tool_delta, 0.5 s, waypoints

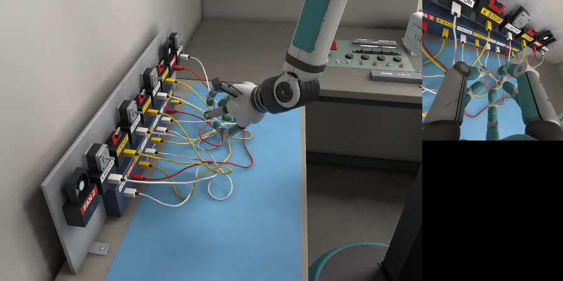R 11 518 827, -61 56 56, 75 16 64, 40, tips 0 -28 147, 27 -9 147, 16 22 147, -16 23 146, -26 -9 147. Camera 688, -1 59 81, 100 1 0

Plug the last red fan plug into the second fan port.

R536639574452497538501t500501500i500500500m499500500r501500500l500501500
